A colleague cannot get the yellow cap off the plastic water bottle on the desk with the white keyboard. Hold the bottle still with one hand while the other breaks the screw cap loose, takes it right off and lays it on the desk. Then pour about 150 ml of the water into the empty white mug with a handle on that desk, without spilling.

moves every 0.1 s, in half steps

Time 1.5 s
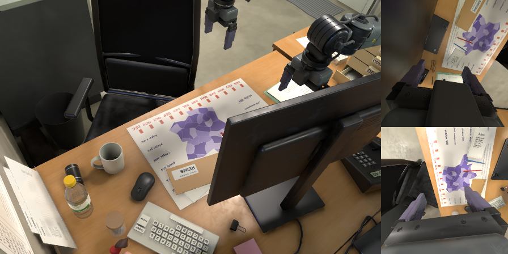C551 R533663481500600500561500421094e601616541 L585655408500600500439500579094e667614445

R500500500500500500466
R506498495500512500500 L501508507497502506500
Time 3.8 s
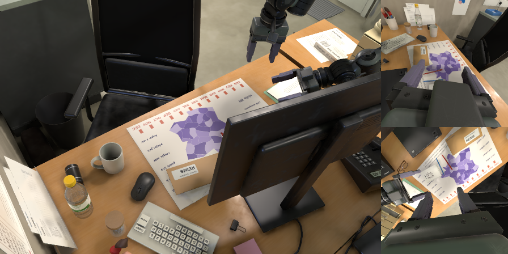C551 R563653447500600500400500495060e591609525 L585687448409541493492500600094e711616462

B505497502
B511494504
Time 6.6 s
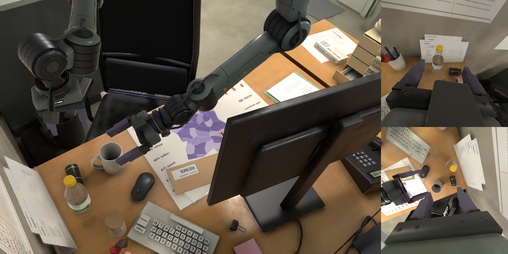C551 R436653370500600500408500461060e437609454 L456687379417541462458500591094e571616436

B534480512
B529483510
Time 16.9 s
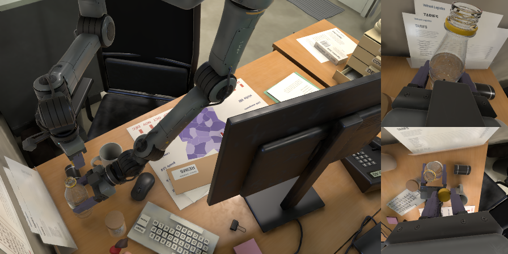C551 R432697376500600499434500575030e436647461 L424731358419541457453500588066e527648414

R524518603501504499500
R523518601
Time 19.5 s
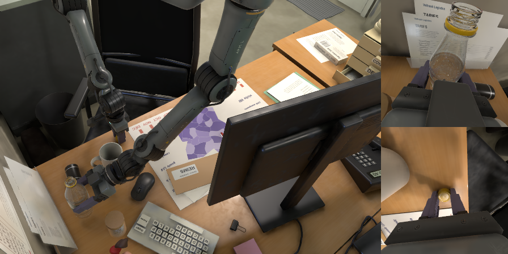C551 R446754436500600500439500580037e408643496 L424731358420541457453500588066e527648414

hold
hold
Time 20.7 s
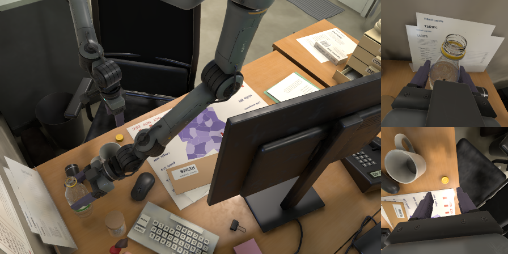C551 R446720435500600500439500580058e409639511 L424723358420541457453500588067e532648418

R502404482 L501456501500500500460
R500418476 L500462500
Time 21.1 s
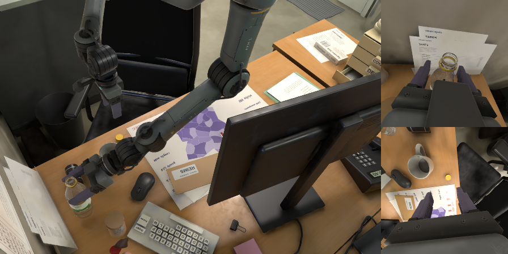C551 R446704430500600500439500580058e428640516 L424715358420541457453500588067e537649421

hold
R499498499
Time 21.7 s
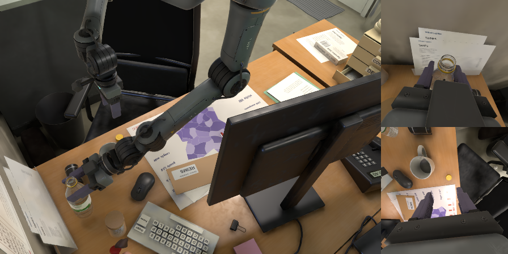C551 R446703429500600500439500580058e430640515 L424715358420541457453500588050e537649422

L500500500500500500540
L500500500500500500540
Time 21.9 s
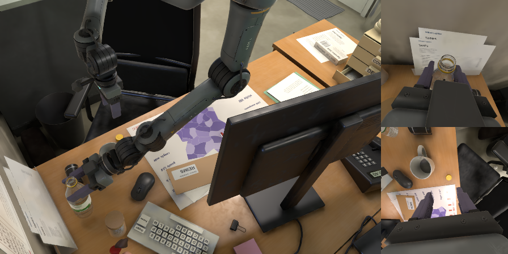C551 R446703429500600500439500580058e430640515 L424715358420541457453500588050e537649422

L500500500500500500540
L500500500500500500540
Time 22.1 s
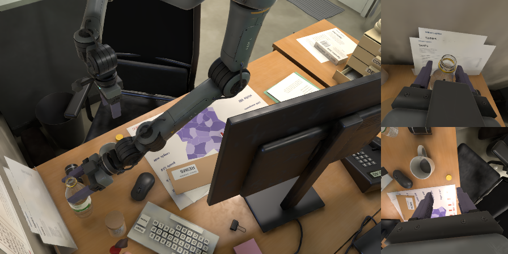C551 R446703429500600500439500580058e430640515 L424715358420541457453500588066e537649422

L500500500500500500535
hold
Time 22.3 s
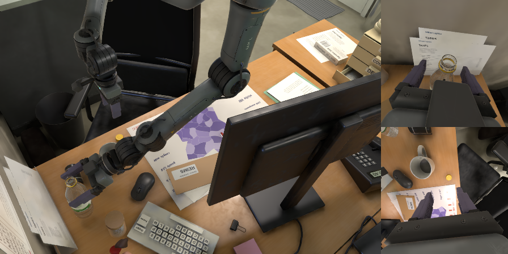C551 R446703429500600500439500580058e430641515 L424715358420541457453500588090e537649422

hold
hold
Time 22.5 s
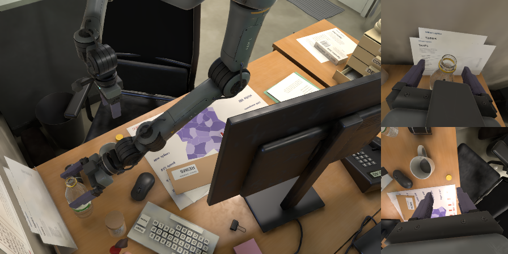C551 R446703429500600500439500580058e430640515 L424715358420541457453500588094e537649422

L500504500
L500524500
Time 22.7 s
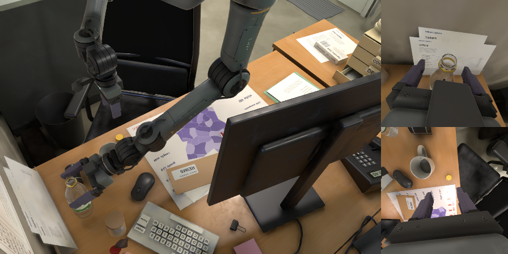C551 R446703429500600500439500580058e430640515 L424716358420541457453500588094e537649421

L500546500
L500560500
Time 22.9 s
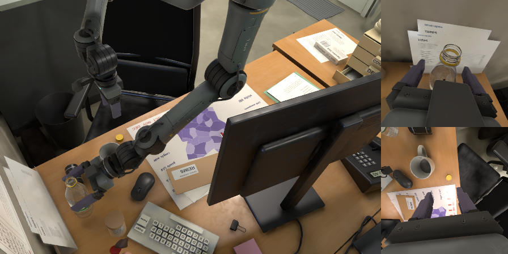C551 R446703429500600500439500580058e430641515 L424722358420541457453500588094e534649420

L503562500
L503548500
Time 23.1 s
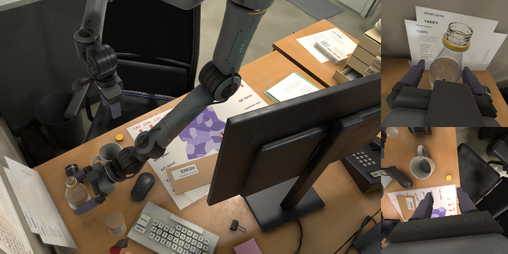C551 R446703429500600500439500580058e430641515 L424729358420541457453500588094e530648417

L500528500
L500512500
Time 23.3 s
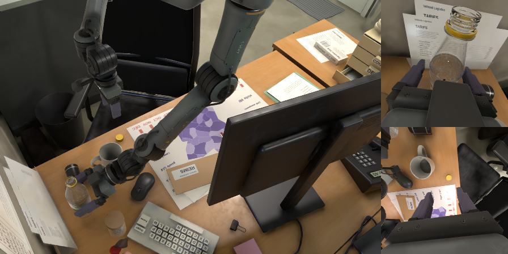C551 R446703429500600500439500580058e430640515 L424731358419541457453500588094e528648415

hold
hold
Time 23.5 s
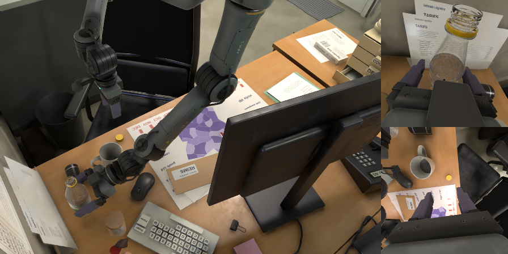C551 R446703429500600500439500580058e430640515 L424731358420541457453500588094e528648415

L500500500500500500460
L500500500500500500460
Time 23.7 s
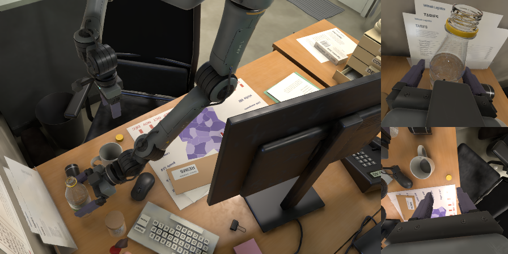C551 R446703429500600500439500580058e430640515 L424731358420541457453500588094e528648415

L500500500500500500460
hold
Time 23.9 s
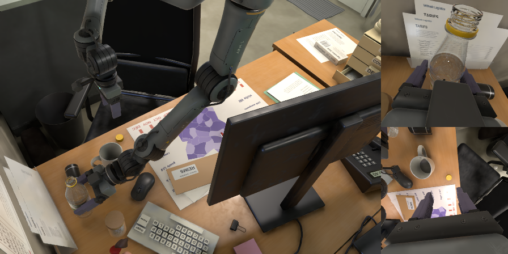C551 R446703429500600500439500580058e430640515 L424731358420541457453500588072e528648415

L500500500500500500460
L500500500500500500460
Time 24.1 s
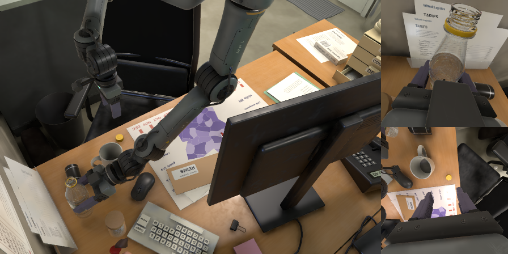C551 R446703429500600500439500580058e430640515 L424731358420541457453500588066e528648415

L500498500500500500490
L500490500500500500490
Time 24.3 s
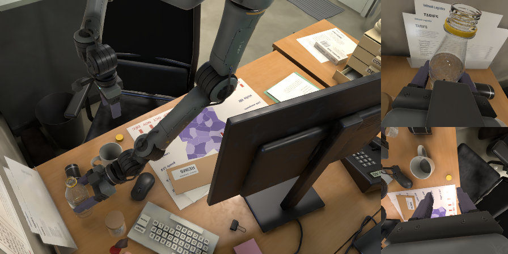C551 R446703429500600500439500580058e430641515 L424731358420541457453500588066e528648415

L500476500500500500490
L499452499
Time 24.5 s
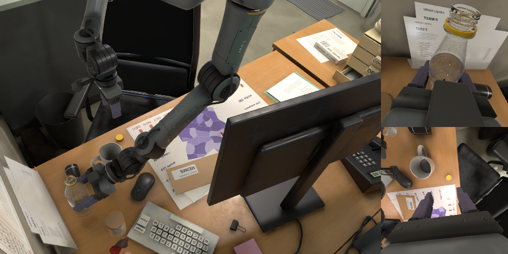C551 R446703430500600500439500580058e430641515 L425728358420541457453500588066e529648416

L499432499499500501500
L500434500
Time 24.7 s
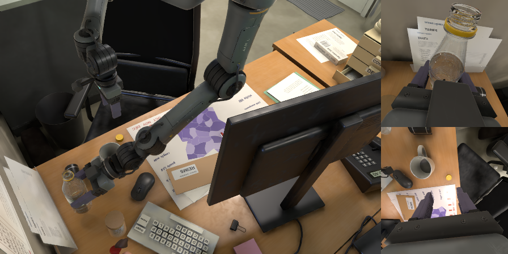C551 R446703429500600500439500580058e430640515 L425720358420541457453500588066e534649419

L500448500
L499470499
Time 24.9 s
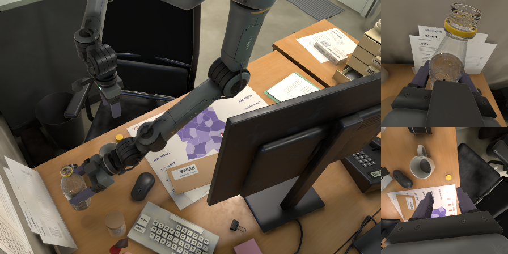C551 R446703430500600500439500580058e430640515 L425715358420541457453500588066e537649421

hold
hold
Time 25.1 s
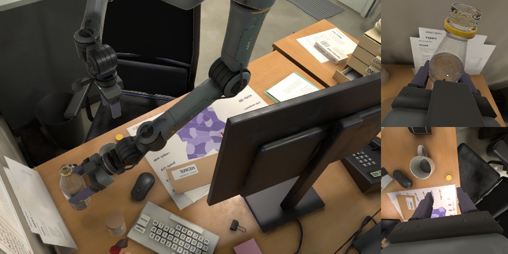C551 R446703429500600500439500580058e430640515 L425715358420541457453500588066e537649422

hold
hold
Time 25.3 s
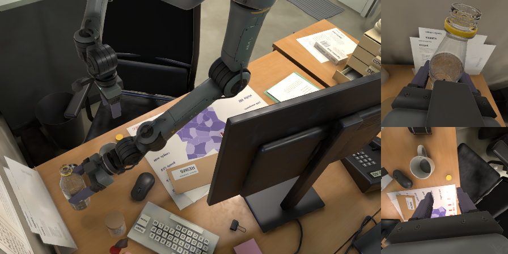C551 R446703430500600500439500580058e430640515 L425715358420541457453500588066e537649422

hold
L499498499
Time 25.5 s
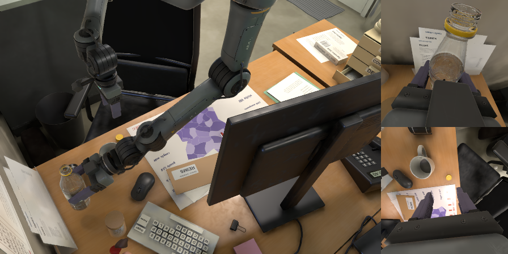C551 R446703429500600500439500580058e430640515 L424715358420541457453500588066e537649422

hold
hold
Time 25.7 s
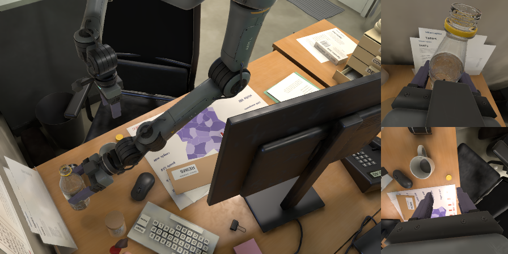C551 R446703429500600500439500580058e430640515 L424715358420541457453500588066e537649422

hold
L503498506494506500500
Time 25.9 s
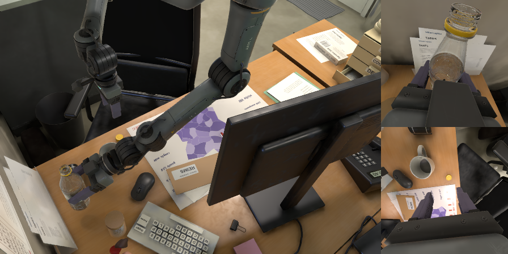C551 R446703430500600500439500580058e430640515 L424715358419541457453501588066e537649422

L507500510489512497500
L511500515480518494500
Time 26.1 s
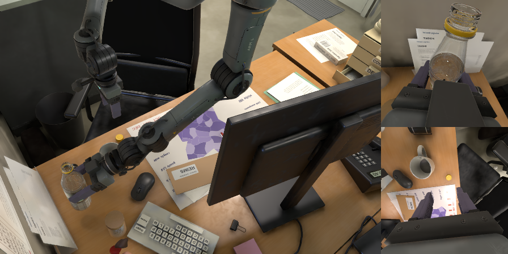C551 R446703430500600500439500580058e430640515 L425715360418540459458506591066e539649421

L511500517476522492500
L512500519476524492500
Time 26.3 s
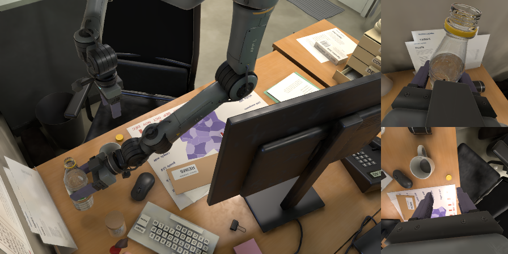C551 R446703430500600500439500580058e430640515 L426715362415539463467516593066e542649419

L513500520478524493500
L513502520475524493500
